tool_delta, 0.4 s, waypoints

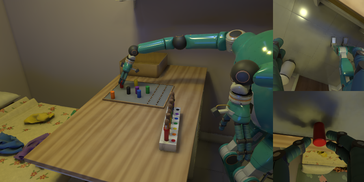R -128 576 1352, -41 91 3, -8 0 -100, 28, tips 0 -23 145, 12 22 146, -12 22 146. L 290 456 544, 0 100 0, -8 0 100, 126, tips 0 75 145, 12 -74 147, -12 -74 147. Camera 1411, -2 44 90, 100 4 0

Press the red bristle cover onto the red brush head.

R504501508500500500499t500502501i500498501m500497500 L500500500
